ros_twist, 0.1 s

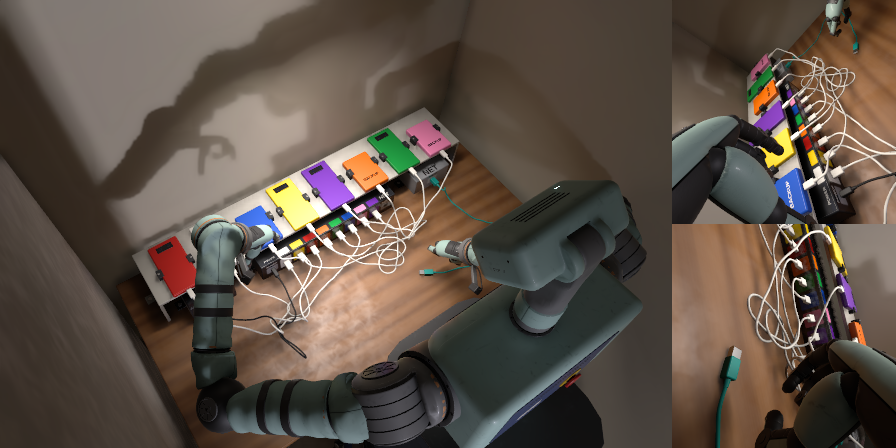R 307 -193 862, 15 -30 -94, 89 45 0, 11, tips 14 22 91, 14 56 91, 6 37 62. L 476 226 1042, 8 3 -100, -26 97 0, 51, tips 13 4 104, 13 -82 105, 5 -37 62. Base. Camera -86 446 2074, 44 -32 -84, -56 -83 2

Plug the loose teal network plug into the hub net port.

right_twist: {linear: {x: 0.000, y: -0.005, z: -0.004}, angular: {x: -0.01, y: 0.00, z: 0.26}}
right_gripper: {position: 0.012}
right_thumb: {thumb_x: 0.000, thumb_y: 0.000, thumb_z: 0.000}
right_index: {index_x: 0.000, index_y: 0.000, index_z: 0.000}
right_middle: {middle_x: 0.000, middle_y: 0.000, middle_z: 0.000}
left_twist: {linear: {x: 0.000, y: 0.000, z: 0.000}, angular: {x: 0.00, y: 0.00, z: 0.00}}
left_gripper: {position: 0.051}
left_thumb: {thumb_x: 0.000, thumb_y: 0.000, thumb_z: 0.000}
left_index: {index_x: 0.000, index_y: 0.000, index_z: 0.000}
left_middle: {middle_x: 0.000, middle_y: 0.000, middle_z: 0.000}
cmd_vel: {linear: {x: 0.000, y: 0.000}, angular: {z: 0.00}}
